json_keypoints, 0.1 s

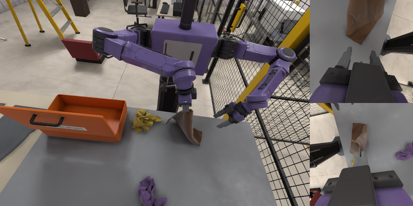R 433 49 1134, -1 25 -97, 100 4 0, 2. L 382 257 996, 8 -51 -85, -99 -16 0, 57. Base. Camera 842 -62 1657, -62 -5 -78, -14 99 4
{"right": {"points": [434.2, 18.7, 1249.9, 422.2, 48.2, 1133.7, 444.2, 49.2, 1133.8]}, "left": {"points": [371.9, 319.1, 1098.9, 343.8, 251.5, 996.3, 419.6, 263.4, 996.5]}, "base": [0.0, 0.0, 0.000]}

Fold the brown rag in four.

{"right": {"points": [441.7, 17.1, 1289.0, 431.7, 49.6, 1173.5, 451.7, 50.1, 1173.6]}, "left": {"points": [368.0, 326.7, 1110.8, 345.7, 251.7, 1012.0, 420.7, 267.6, 1012.7]}}
